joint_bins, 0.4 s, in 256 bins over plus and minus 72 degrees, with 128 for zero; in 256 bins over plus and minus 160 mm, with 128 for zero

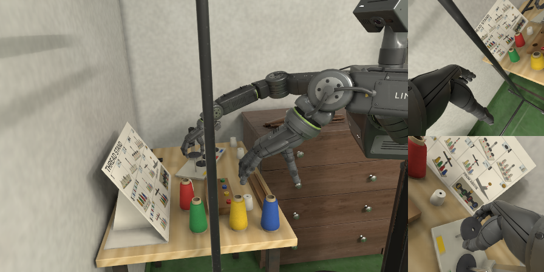R joints 87 25 -106 57 93 -37 5, 697 -135 101, 1 -1 -100, 88 48 0, 50, tips 13 7 105, 20 69 106, 5 70 105, -8 34 50, -18 34 46. L joints 52 118 -40 126 101 -56 20, 370 422 317, 0 0 -100, -100 0 0, 81, tips 13 10 103, 18 -89 104, 3 -90 105, -11 -90 102, -24 -88 86. Torso joints 680. Base. Camera 358 949 605, 24 -90 -35, -97 -24 -6

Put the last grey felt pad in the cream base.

121 125 129 122 127 132 125 111 128 128 128 128 128 128 128 128 128 128 128 128 128 128 128 128 128 128 128 128 128 128 255 128 128 128 128 128 128 128 128 128 128 128 128 128 128 128 128 128 128 128
